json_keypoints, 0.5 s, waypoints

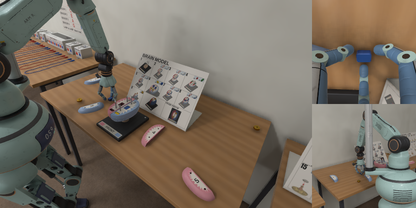R 309 329 20, 0 -1 -100, 96 28 0, 42, tips 0 -29 147, 25 14 147, -25 14 147. Base. Camera 437 -564 598, 14 80 -58, 99 -14 4
{"arm": {"points": [308.8, 329.7, 139.7, 278.9, 320.5, 19.8, 338.1, 337.5, 19.6], "thumb": [0.0, -29.1, 146.6], "index": [24.6, 14.3, 146.8], "middle": [-25.1, 14.2, 146.8]}, "base": [0.0, 0.0, 0.000]}

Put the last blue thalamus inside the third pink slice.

{"arm": {"points": [308.7, 329.6, 138.7, 284.4, 322.2, 18.7, 333.1, 336.1, 18.6], "thumb": [0.0, -24.1, 146.6], "index": [19.6, 11.3, 146.8], "middle": [-20.1, 12.2, 146.8]}}
